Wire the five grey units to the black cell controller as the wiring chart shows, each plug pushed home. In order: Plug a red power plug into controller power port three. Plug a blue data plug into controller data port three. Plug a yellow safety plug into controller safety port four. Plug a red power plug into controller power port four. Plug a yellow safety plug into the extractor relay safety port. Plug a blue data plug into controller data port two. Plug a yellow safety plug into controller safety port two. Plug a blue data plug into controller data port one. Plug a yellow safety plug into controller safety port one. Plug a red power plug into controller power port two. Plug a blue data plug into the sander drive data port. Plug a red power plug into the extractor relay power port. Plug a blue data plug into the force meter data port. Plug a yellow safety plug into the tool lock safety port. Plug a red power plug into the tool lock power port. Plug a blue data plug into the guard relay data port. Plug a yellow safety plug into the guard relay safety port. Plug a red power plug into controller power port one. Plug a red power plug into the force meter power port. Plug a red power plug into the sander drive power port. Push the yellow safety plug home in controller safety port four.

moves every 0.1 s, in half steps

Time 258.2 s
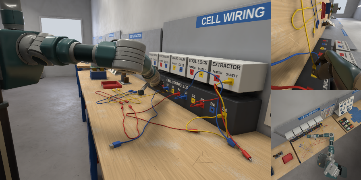C515 R543568501574559532461500592001t515537625i516560626m507545563r490543556l478542551e497511390

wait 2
R498498502500502500500
R501498504500504502500
R503500505500504502500
R503500504
R504498501
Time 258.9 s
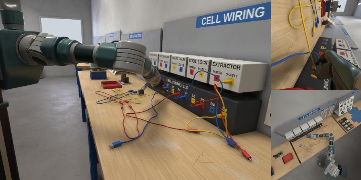C515 R544568503574560530463499593001t515537625i516560626m507545563r490543556l478542551e497512392

R504498501
R504498501
R505498503
R505498503
hold
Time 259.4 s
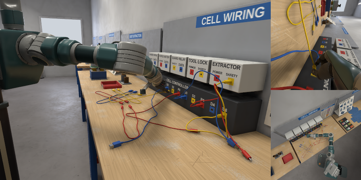C515 R547568503574560530463499593001t515537625i516560626m507545563r490543556l478542551e497513393

hold
hold
R498500498
hold
R500500498500500498500
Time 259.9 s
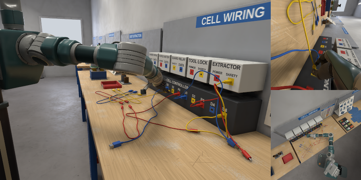C515 R547568503574560530463499593001t515537625i516560626m507545563r490543556l478542551e497513393

R502498500
R504498501
R507498503
R507500503
R509500502t502520493i503481493
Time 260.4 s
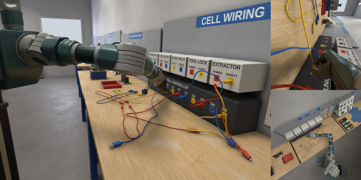C515 R549568504574560530463499593001t515537625i516560626m507545563r490543556l478542551e498514394

R511500502t502523491i504478492
R511498502t502526489i504476490
R510498500t503527488i504472487
R511502502t502529486i501468484
R513500503t503530486i503467483
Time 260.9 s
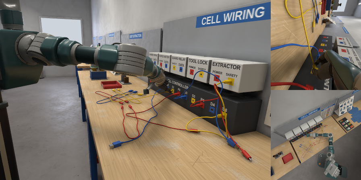C515 R551568504574560530463499593000t515539624i517561626m507545563r490543556l478542551e498514395

R515498505t504530486
R515500505i505468484
R515500503
R513498502
hold
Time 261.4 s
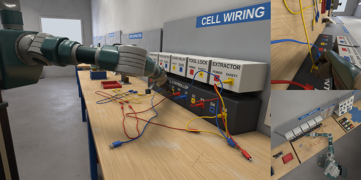C515 R553568505574560530463499593000t515539624i516560626m507545563r490543556l478542551e498515396

hold
hold
hold
R502500500t502516494i502483494
R498500500t500499500i500499500
R498500500i500501500
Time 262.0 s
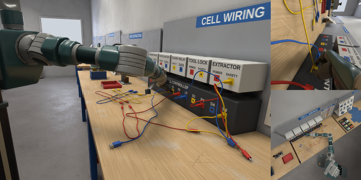C515 R553568505574560530463499593002t515537624i516561626m507545563r490543556l478542551e498515396

R498500498t500499500i500501500
Rt500499500i500502500
R492494500t500498500i500502500
R471476498500498500500t501490500i500507499m500498503r500498503l501498502
R447460501500496500500i499505499m500499503r500499503l500499502
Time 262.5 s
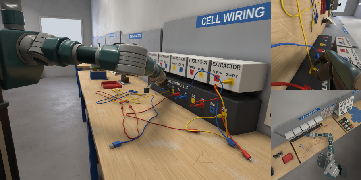C515 R550565505574560531462499593009t515531625i516567626m507544564r490542557l478541552e498514395

R422462520503488495500t500494500i499502499m499498508r500498506l500499504
R407476545506480489500t500498500i499498500m499499507r500499504l500499503
R404492560509476484500m499500506l501497504
R407500566511472482500m500501504r500500502l501498503
R408500568506470489500r500500502l501499504
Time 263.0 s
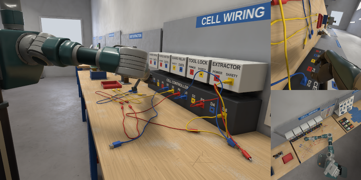C515 R526561520572548549444500583013t515527625i515567626m506543573r490541563l479538557e498516397

R411498565500470498500r500500502
R419496561493470507500r500500502
R424496558489474515500
R425498560487476515500r500499501e509496564
R419510565486476511500r500499501e505504576
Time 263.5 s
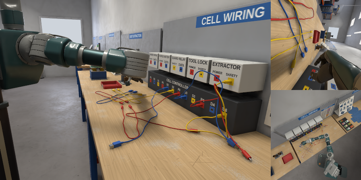C515 R505562538554559561425500567013t515527625i515566626m506543574r490540565l479539560e501519412

R433524563491480508500e501514573
R463544546
R486540523500496500500
R495520507500498500500
hold
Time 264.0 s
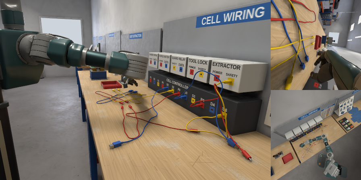C515 R498570547548562563421499561013t515527625i515566626m506543574r490540566l479539560e501523424

R496498499
hold
hold
R500522500
R502544502
R500552502
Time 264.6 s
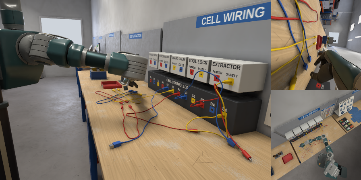C515 R498575547547562563421499561013t515527625i515566626m506543574r490540566l479539560e500524425

R498548502
R496538501
R498526498
R495512497
R495504497
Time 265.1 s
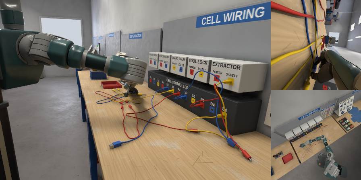C515 R499583548548561563421499561013t514527624i515566626m506543574r490540566l479539560e499528426

hold
hold
Rt502500500
Rt501506500i501494500
hold
Ri501493500
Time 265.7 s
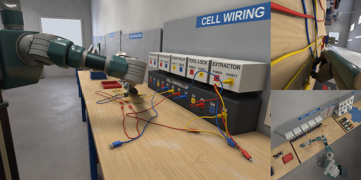C515 R499583548548561563421499561009t514530625i515565626m506543574r490540566l479539560e499528426

Rt501505500i501491499
Rt501505500i501491499
Rt501505500i502490499
Rt501507498i502490497
Rt502518493i504479492m500500497r500501498l500501498
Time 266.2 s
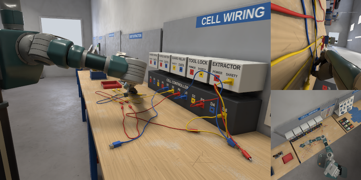C515 R498583548547561563421499561004t514534625i515561627m506543574r490540566l479539560e499528426

R498504498498502498500t504528487i506469485r500500497l501500497
Rt504530486i507467483m500500497l501500497
R499506496t504530486i506466483m500500497r500500497l501500497
Rm500500497r500500497
Rm500500497l500500498
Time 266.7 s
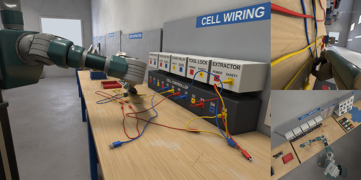C515 R498583548548561563421499561001t515536624i515560626m506544569r490540561l479539555e499528427

Rm500500497r500500497l500500498
hold
Rm500500497r500501497l500501498
R502488500496504501500
R507456507493510504500m500500497l500501498
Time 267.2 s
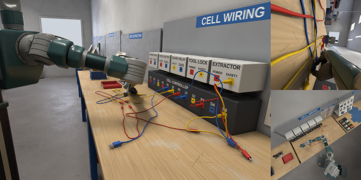C515 R499583548548562562422499562001t515536624i516560626m506544565r490541558l479540553e499528426

R514436518484516513500t504527489i506469486r499501498
R517444523471522526500t503523491i504473488m500501498l500501499
R522458530466526533500t503520492i504476490
R528466535468532535500t503517494i504479492m500501499r500502499l500501499e490472571
R531474532483534518500t502515495i502481493l500501499e491476555
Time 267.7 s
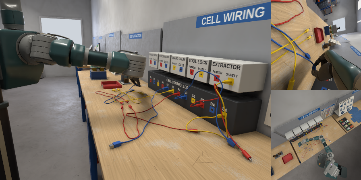C515 R505571554541585534437499578002t515535624i517560627m507545563r490542556l478541551e499522439

R530480527505534487500t502517494i502479492
R529490521519530463500t503522491i503475489
R527492521524526456500t504526490i506472488
R529498523522524459500t504528488i506470486
R544502528515518472500t505531486i507467484
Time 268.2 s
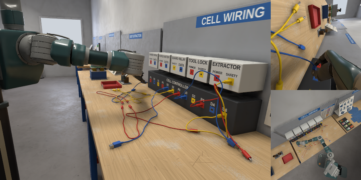C515 R515568560569567529461500592003t515535624i515559626m507545562r490543555l478542550e497523444

R555504528507510486500
R536502515t504527489i506471487
R509500502502502498500t504530487i506469485
Rt504528488i506472487
Rt503520493i504479492
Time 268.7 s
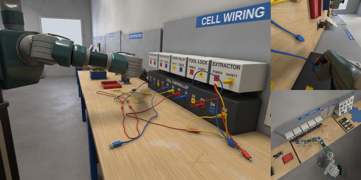C515 R523568564574562527466500594003t515535624i516559626m507545562r490543555l478542550e495525448

Rt503515495i503484494
hold
Ri501483494
hold
hold
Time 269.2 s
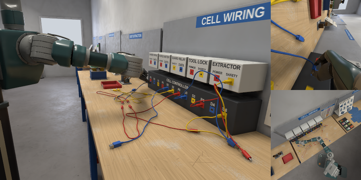C515 R523569564574562527466500594003t515534624i516560626m507545562r490543555l478542550e495525448

R500500502506500499500
R505500503510500498500
R507502503510500500500
R507500503510502500500
R505500503
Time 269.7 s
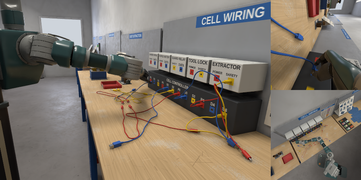C515 R525569565574559531466493594003t515534624i516560626m507545562r490543555l478542550e495528447

R504498501
R506496501
R506498501
R504498501
hold
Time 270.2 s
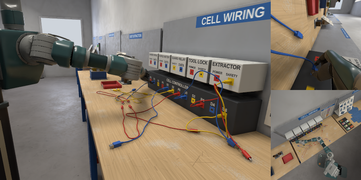C515 R527569566574559532466492594003t516534624i516560626m507545562r490543555l478542550e495528447

R504498499t502517494i503481493
Rt502520493i503478492l500500501
R504498499t502523491i504475489
R506500499t502526490i504473488
R510498498t503529488i506470486
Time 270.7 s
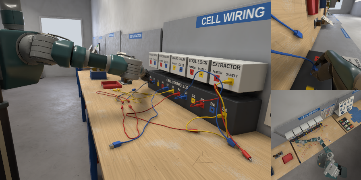C515 R527569566574559532466492594003t516534624i516559626m507545562r490543556l478542551e495528448

R512498500t503532486i506468484
R510500500l501500500e499492506
R512500498
R516498499t504531486
R518498500
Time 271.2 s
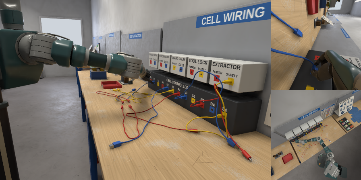C515 R529569566574559532466492594002t516535624i517559626m507545562r490543556l478542551e495526448

R518498500
R518500500
hold
hold
hold
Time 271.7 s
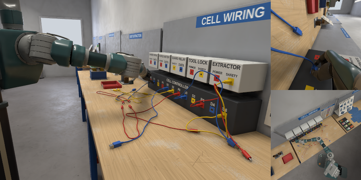C515 R530569566574559532466492594002t517535624i517559626m507545562r490543556l478542551e495526449

R504500499t501522491i503476490
R494500501t500507498i500493498
R494500501t500499500i499500500
R496500499t500499500i499501500
Rt501499500i500502500
